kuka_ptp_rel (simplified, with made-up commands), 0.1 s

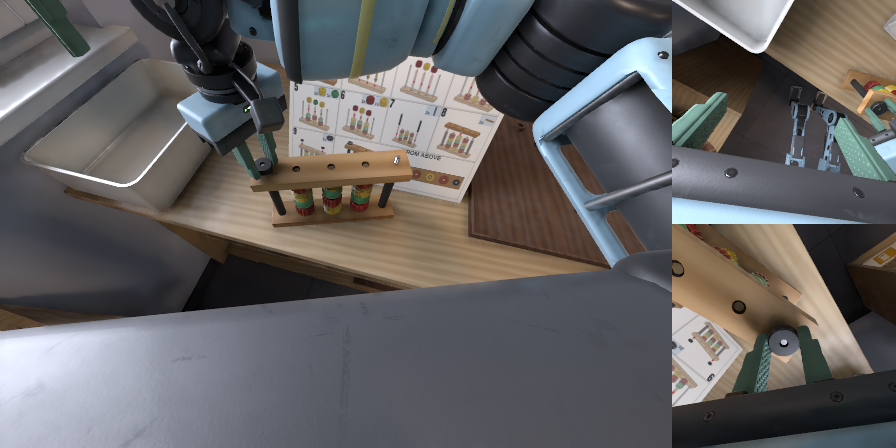R joints 131 -1 -85 83 -82 95 -142, 461 87 930, -1 0 -100, -74 68 1, 29. L joints 150 47 -89 89 -67 115 -133, 498 295 1085, -9 0 -100, 0 -100 0, 110. Torso joints 322. Base. Head -6 63. Camera 204 -6 1202, 45 -4 -89, -10 -100 0

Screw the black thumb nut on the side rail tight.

R: PTP_REL {A1 0.22, A2 0.07, A3 -0.26, A4 0.09, A5 0.21, A6 -0.31, A7 9.01}
R: GRIP(21.4)
